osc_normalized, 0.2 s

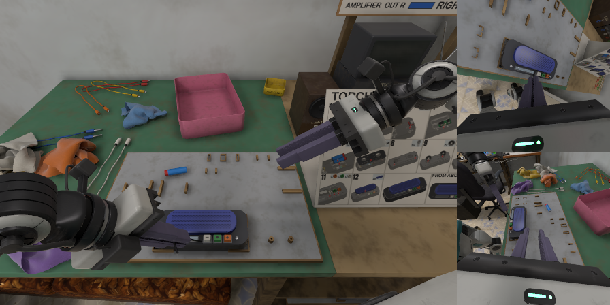R 411 -243 189, 27 73 -63, 86 -47 -17, 26. L 351 -1 104, 8 -53 -84, 12 -83 54, 2. Base. Head -19 45. Camera 146 -27 522, 67 -23 -71, -33 -94 0

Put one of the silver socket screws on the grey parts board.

[-0.055, 0.063, -0.049, 0.046, 0.109, -0.028, 0.59, 0.000, 0.000, 0.000, 0.000, 0.000, 0.000, 1.00, 0.000, 0.000, 0.000, 0.000, 0.000]
